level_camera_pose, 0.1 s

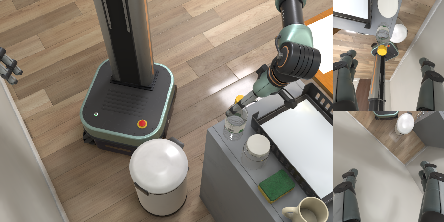R -394 610 470, 0 100 0, 97 0 -25, 126, tips 0 -75 146, 12 74 147, -12 74 147. L 192 883 561, -26 94 22, -75 -6 -66, 126, tips 0 75 145, 12 -74 147, -12 -74 147. Camera 1890, -3 86 51, 100 4 0
R401652367500600500597500475126t500500500i500500500m500500500 L548721390474594522425494434126t500500500i500500500m500500500

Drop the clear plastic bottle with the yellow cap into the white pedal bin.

L549727393472592527429498430126
